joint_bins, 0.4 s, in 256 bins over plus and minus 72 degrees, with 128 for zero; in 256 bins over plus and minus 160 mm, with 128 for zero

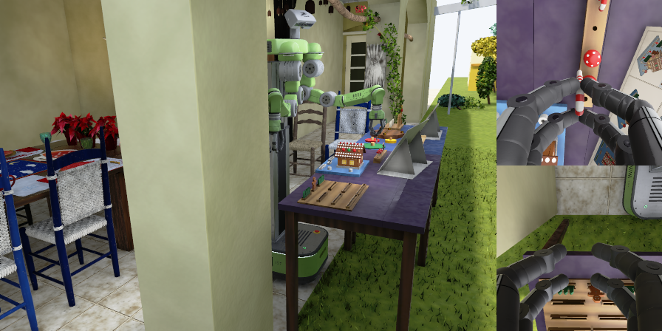R joints 81 -30 90 54 120 148 -51, 144 -568 1014, 1 -1 -100, -1 100 -1, 25, tips 18 -20 147, 18 21 147, -18 20 147, -18 -20 146. L joints -4 -20 85 40 129 130 -41, 501 189 974, 3 7 -100, 100 7 4, 0, tips 19 8 147, 18 -7 146, -18 -6 145, -18 6 145. Torso joints 790. Base. Camera 890 -2220 1447, -46 84 -27, 88 47 -4

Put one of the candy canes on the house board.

128 128 128 128 128 128 128 49 128 128 128 128 128 128 128 128 128 128 128 128 104 121 136 140 107 149 140 0 128 128 128 128 128 128 128 128 128 128 128 128 128 128 128 128
